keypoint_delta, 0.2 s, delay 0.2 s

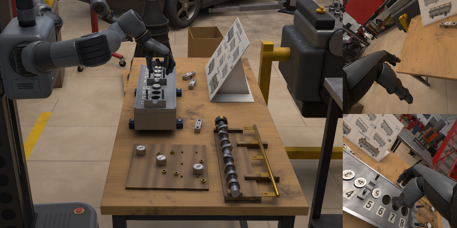R -45 657 1689, -1 100 0, 100 1 0, 45, tips 17 16 123, 26 78 124, 6 77 125, -13 41 66. L -252 721 2253, -1 100 0, -77 -1 -64, 96, tips 17 13 122, 29 -106 123, 6 -107 125, -18 -107 121. Base. Camera 865, 0 45 89, 100 0 0

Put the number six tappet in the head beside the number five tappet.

R536494388505501501496501500t500500500i500500500m500500500r500500500 L500499499501501500501501500 B500500500
